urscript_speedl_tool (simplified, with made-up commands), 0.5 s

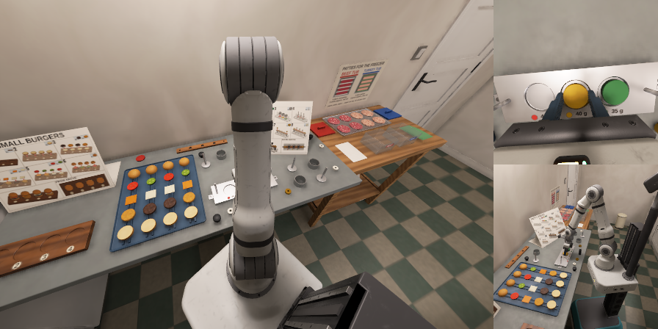R -11 656 481, -4 99 12, 94 0 34, 47. Base. Head -43 47. Camera 690, 0 73 68, 100 0 0

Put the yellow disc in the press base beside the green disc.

speedl(in_tool([0.000, 0.001, 0.005, 0.00, 0.00, 0.00]), a=5)
rq_move(121)
set_base([0.000, 0.000, 0.000])
set_head([0.00, 0.00])
